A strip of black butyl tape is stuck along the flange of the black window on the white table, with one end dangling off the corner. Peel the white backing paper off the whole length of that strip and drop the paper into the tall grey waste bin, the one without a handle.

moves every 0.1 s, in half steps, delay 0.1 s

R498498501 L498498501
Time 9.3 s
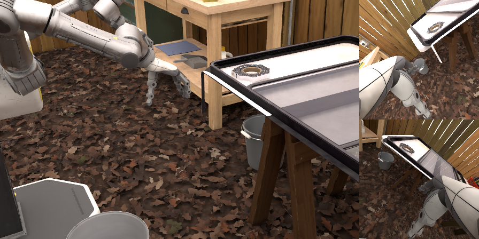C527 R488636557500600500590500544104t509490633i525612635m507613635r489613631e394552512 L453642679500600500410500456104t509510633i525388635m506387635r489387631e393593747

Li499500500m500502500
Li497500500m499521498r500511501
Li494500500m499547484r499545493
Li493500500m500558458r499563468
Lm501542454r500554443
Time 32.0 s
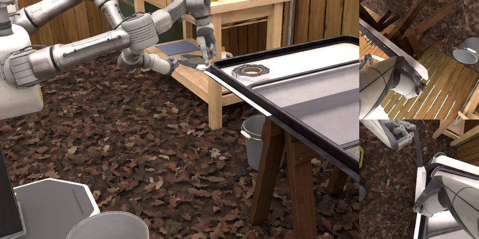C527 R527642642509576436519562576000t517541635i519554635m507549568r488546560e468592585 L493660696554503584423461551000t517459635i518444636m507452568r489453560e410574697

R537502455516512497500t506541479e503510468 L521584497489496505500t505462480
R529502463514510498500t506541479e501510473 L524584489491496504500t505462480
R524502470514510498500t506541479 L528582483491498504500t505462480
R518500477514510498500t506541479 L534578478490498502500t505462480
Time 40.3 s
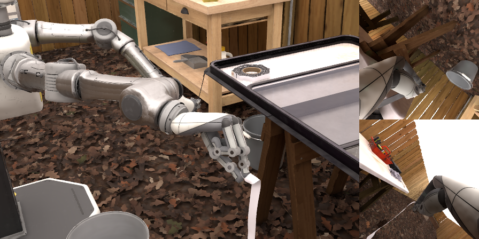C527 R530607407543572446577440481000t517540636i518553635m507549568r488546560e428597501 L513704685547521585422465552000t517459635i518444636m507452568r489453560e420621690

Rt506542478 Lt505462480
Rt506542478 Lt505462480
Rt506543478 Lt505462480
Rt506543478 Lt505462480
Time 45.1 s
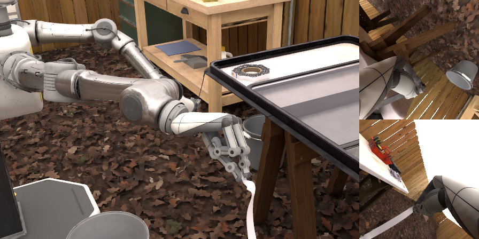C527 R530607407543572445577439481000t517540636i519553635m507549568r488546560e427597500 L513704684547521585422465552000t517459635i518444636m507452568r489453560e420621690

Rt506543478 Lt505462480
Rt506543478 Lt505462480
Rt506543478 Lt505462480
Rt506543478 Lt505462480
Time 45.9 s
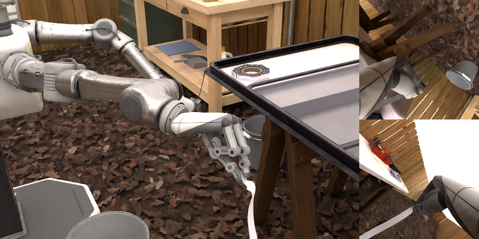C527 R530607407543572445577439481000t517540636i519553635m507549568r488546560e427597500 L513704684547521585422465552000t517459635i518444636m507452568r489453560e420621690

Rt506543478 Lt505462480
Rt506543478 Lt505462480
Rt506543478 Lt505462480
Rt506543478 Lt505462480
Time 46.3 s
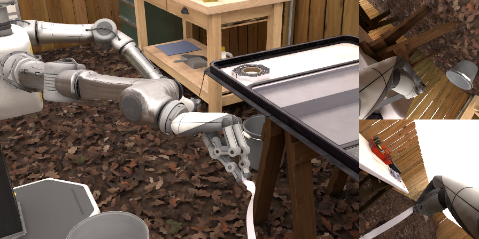C527 R530607407543572445577439481000t517540636i519553635m507549568r488546560e427597500 L513704684547521585422465552000t517459635i518444636m507452568r489453560e420621690

Rt506543478 Lt505462480
Rt506543478 Lt505462480
Rt506543478 Lt505462480
Rt506543478 Lt505462480
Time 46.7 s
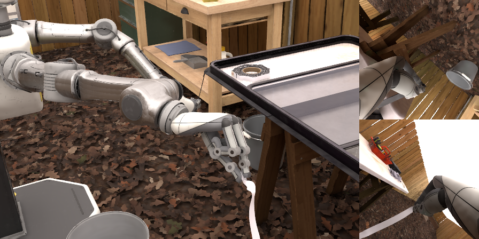C527 R530607407543572445577439481000t517540636i519553635m507549568r488546560e427597500 L513704684547521585422465552000t517459635i518444636m507452568r489453560e420621690

Rt506543478 Lt505462480
Rt506543478 Lt505462480
Rt506543478 Lt505462480
Rt506543478 Lt505462480
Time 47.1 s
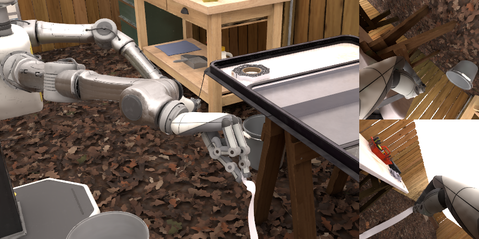C527 R530607407543572445577439481000t517540636i519553635m507549568r488546560e427597500 L513704684547521585422465552000t517459635i518444636m507452568r489453560e420621690

Rt506543478 Lt505462480
Rt506543478 Lt505462480
Rt506543478 Lt505462480
Rt506543478 Lt505462480
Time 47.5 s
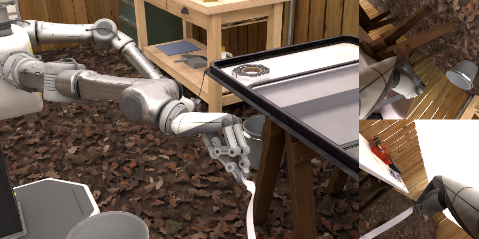C527 R530607407543572445577439481000t517540636i519553635m507549568r488546560e427597500 L513704684547521585422465552000t517459635i518444636m507452568r489453560e420621690

Rt506543478 Lt505462480
Rt506543478 Lt505462480
Rt506543478 Lt505462480
Rt506543478 Lt505462480
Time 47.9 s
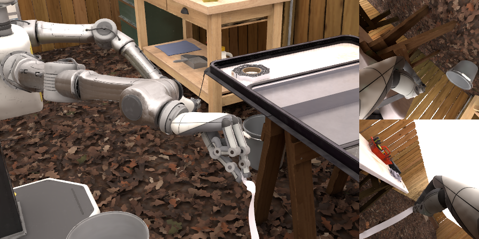C527 R530607407543572445577439481000t517540636i519553635m507549568r488546560e427597500 L513704684547521585422465552000t517459635i518444636m507452568r489453560e420621690

Rt506543478 Lt505462480
Rt506543478 Lt505462480
R490496511501494506500t506543478 L496500502t503472487i505528485m500500502r500501502
R483492521501488513500t506543478 L496502502t498500498i500498499m500501506r500503506
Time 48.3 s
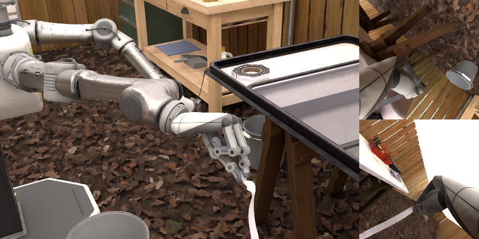C527 R530607407543572446578440481000t517540636i519553635m507549568r488546560e427597500 L513704684547521585422465552000t517459635i518444636m507452568r489453560e420621690

R474488534502482519500t506543478 L495502504t496525500i498473500m500501510r500501507
R464482542503478525500t506543478 L494502505t495530500i498467499m500499508r500503508
R460480548503474527500t506543478 L492506506t495527500i498467498m500500502r500501506
R461480555505472526500t506543478 L492510506t498511499i499479497m500500502
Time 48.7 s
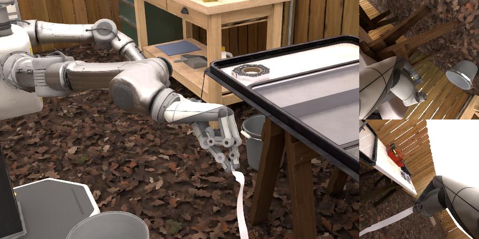C527 R525605413538579452588453492000t517540636i519553635m507549568r488546560e422592499 L513705685547521585422465552031t513482635i516417636m507452577r489456569e420621690

R456482559506474528500t506543478 L487518510t500502500i501488498m500501503
R451480562504474529500t506543478 L481528517i501494499
R449478567504474529500t506543478 L475534522i501500500
R449480571506472528500t506543478 L470534522i500506502
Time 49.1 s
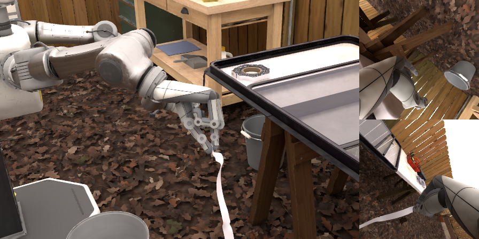C527 R516601426530587460595472509000t517540636i519553635m507549568r488546560e414585497 L510710688547521585422465552044t512487634i516401633m507453580r489456571e420623691

R444482576506474528500t506543478e469490490 L468532521i500509502
R440482577504474529500t506543478 L464530516i500508502
R438480581504474529500t506543478 L451530509
R437480585506474528500t506543478 L438528499
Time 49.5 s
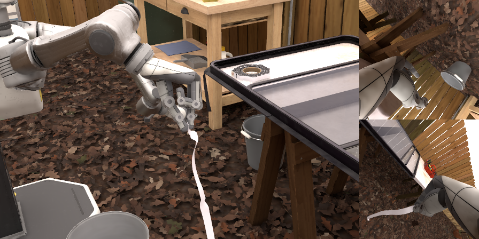C527 R505598442518592467596491527000t517541636i519553635m507549568r488546560e404581494 L503718692547521585422465552039t512487634i516410635m507453580r489456571e419626694

R436482588505476526500t506543478 L435504477
R436484588505478526500t506543478 L436472456e504472489
R436486586505478526500t506543478 L447458451e504464485
R436486586506480524500t506543478e473492499 L461458458e504468485
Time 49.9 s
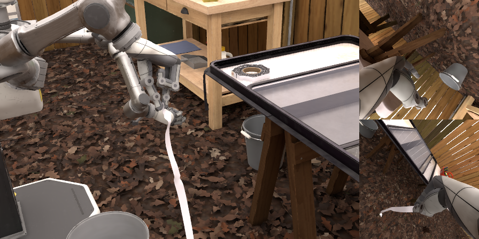C527 R491595460506595471590508544000t517540636i518554635m507549568r488546560e394578493 L489717686548522585422465553039t512487634i516411636m507453580r489456571e419623695

R436488588506480524500t506543478 L478472475
R436490588505480522500t506543478 L491488491
R436488588505482522500t506543478
R436488588505484522500t506543478
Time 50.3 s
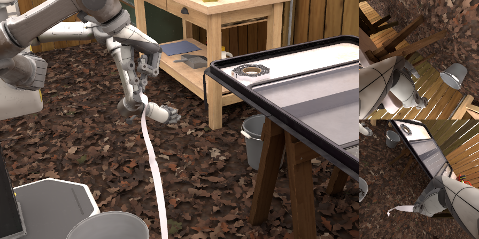C527 R476593481494596473578521558000t517540636i518553635m507549568r488546560e384575493 L486712681547522585422465552039t512487634i516411636m507453580r489456571e420618693

R436490588505484520500t506543478
R436492588505484520500t506543478 L498498501
R436494588505484520500t506543478
R436494588504484518500t506543478
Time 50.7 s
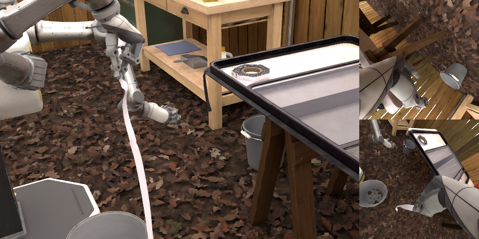C527 R464592498485595473569530566000t517540636i518553635m507549568r488546560e379573493 L485712681547521585422465552039t512487634i516411636m507453580r489456571e420618693

R437494590504486518500t506543478
R436494588504486518500t506543478
R436494588506486517500t506543478
R436496588505488515500t506543478
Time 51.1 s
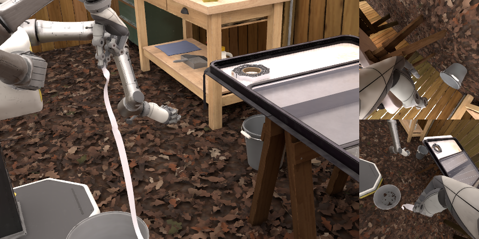C527 R451591516477593471556537574000t517540636i518553635m507549568r488546560e375572494 L485712681547521585422465552039t512487634i516411636m507453580r489456571e420618693

R435498589503488516500t506543478
R436498588503488516500t506543478
R445498577505490515500t506543478
R455498562505492511500t506543478
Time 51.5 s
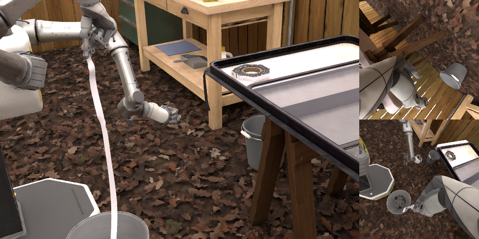C527 R438590535470590469545542579000t517540636i519553635m507549568r488546560e374571494 L485712681547521585422465552039t512487634i516411636m507453580r489456571e420618693

R473498536503496507500t506543478
R488498516t506543478
Rt506543478
R498498501503500501500t506543478
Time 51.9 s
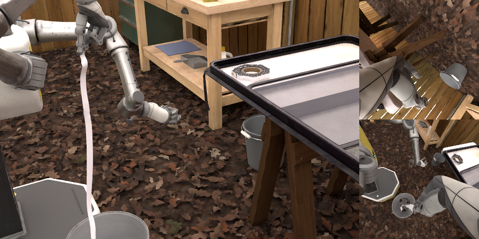C527 R433590541467589470540543581000t517540636i519553635m507549568r488546560e375570495 L486712681547521585422465552039t512487634i516411636m507453580r489456571e420618693

Rt506543478
Rt506543478
Rt506543478
Rt506543478
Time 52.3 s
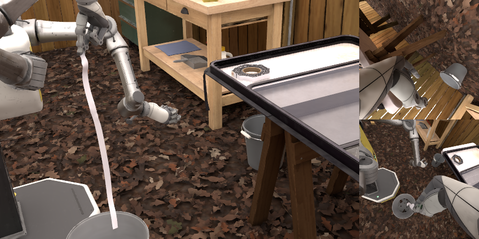C527 R433590541467590470540542582000t517540636i519553635m507549568r488546560e375571495 L485712681547521585422465552039t512487634i516411636m507453580r489456571e420618693

Rt506543478
Rt506543478
Rt506543478
Rt506543478
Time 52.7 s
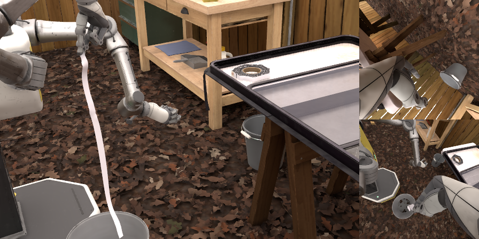C527 R433590541467590470540542581000t517540636i519553635m507549568r488546560e375571495 L486712681547521585422465552039t512487634i516411636m507453580r489456571e420618693

Rt506543478
Rt506543478
Rt506543478
Rt506543478
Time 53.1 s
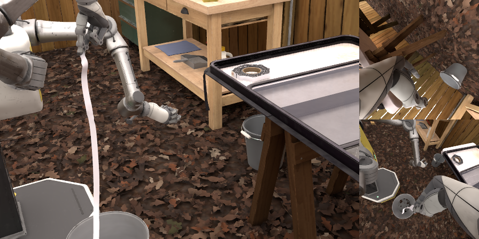C527 R433590541467590470540542581000t517540636i519553635m507549568r488546560e375571495 L486712681547521585422465552039t512487634i516411636m507453580r489456571e420618693

Rt506543478
Rt506543478
Rt506543478
Rt506543478
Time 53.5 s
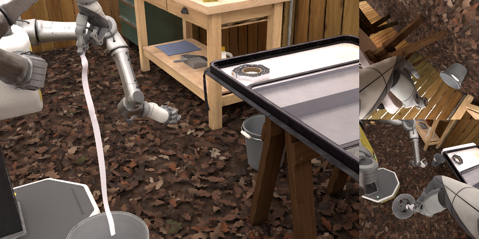C527 R433590541467590470540542581000t517540636i519553635m507549568r488546560e375571495 L486712681547521585422465552039t512487634i516411636m507453580r489456571e420618693

Rt506543478
Rt506543478
Rt506543478
Rt506543478
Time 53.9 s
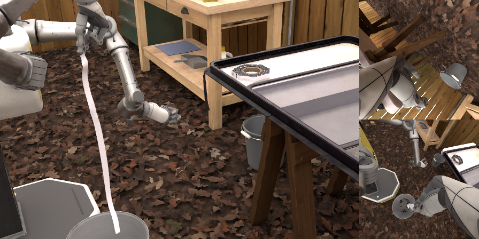C527 R433590541467590470540542581000t517540636i519553635m507549568r488546560e375571495 L486712681547521585422465552039t512487634i516411636m507453580r489456571e420618693

Rt506543478
Rt506543478
Rt506543478
Rt506543478
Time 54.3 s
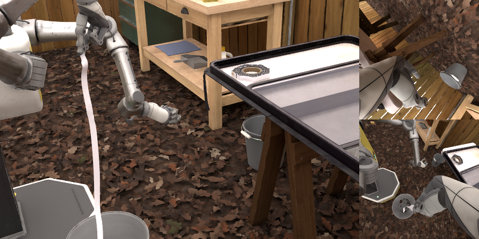C527 R433590541467590470540542581000t517540636i519553635m507549568r488546560e375571495 L486712681547521585422465552039t512487634i516411636m507453580r489456571e420618693

Rt506543478
Rt506543478
Rt506543478
Rt506543478
